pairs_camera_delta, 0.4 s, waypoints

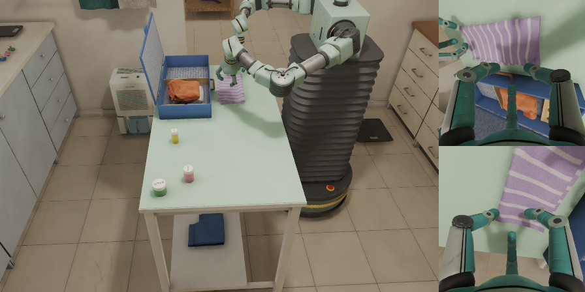R 98 -423 1931, -2 82 57, -98 -13 15, 50, tips 0 -33 147, 28 16 147, -29 17 147. L 46 -327 1716, -4 41 91, 42 84 -35, 48, tips 0 32 147, 27 -16 147, -28 -16 147. Base. Camera 1855, -1 -75 -66

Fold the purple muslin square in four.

R: position x=+7 y=+11 z=+13 rotation rx=+6.7 ry=+1.4 rz=-1.0 grip=+1 thumb thumb_x=+0 thumb_y=+0 thumb_z=+0 index index_x=+0 index_y=+0 index_z=+0 middle middle_x=+0 middle_y=+0 middle_z=+0 | L: position x=-8 y=-18 z=+17 rotation rx=-4.6 ry=+13.5 rz=+26.8 grip=-1 thumb thumb_x=+0 thumb_y=+0 thumb_z=+0 index index_x=+0 index_y=+0 index_z=+0 middle middle_x=+0 middle_y=+0 middle_z=+0 | base forward=+0 left=+0 turn_left=+0.0
